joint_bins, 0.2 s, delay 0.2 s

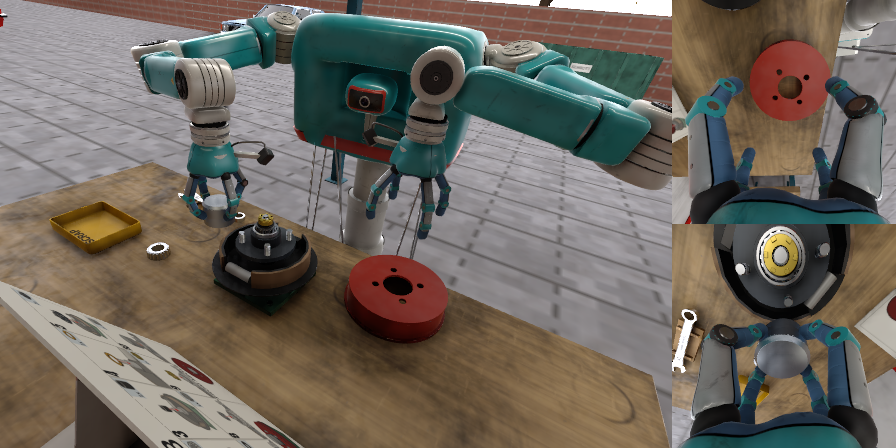R joints 71 38 -61 94 79 -96 84, 469 -133 168, 0 0 -100, 96 -28 0, 48, tips 0 -32 122, 30 0 122, 0 29 122, -31 0 123. L joints 67 53 -55 124 -92 100 -59, 361 182 218, -1 0 -100, -78 -63 1, 112, tips 0 62 123, 62 0 124, 0 -63 123, -62 0 123. Torso joints 491. Base. Camera 872 271 488, -78 -33 -53, -44 89 9

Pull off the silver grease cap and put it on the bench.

121 134 123 111 124 142 115 67 128 128 128 128 128 128 128 128 128 128 128 128 128 128 128 128 127 128 128 226 128 128 128 128 128 128 128 128 128 128 128 128 129 128 128 128
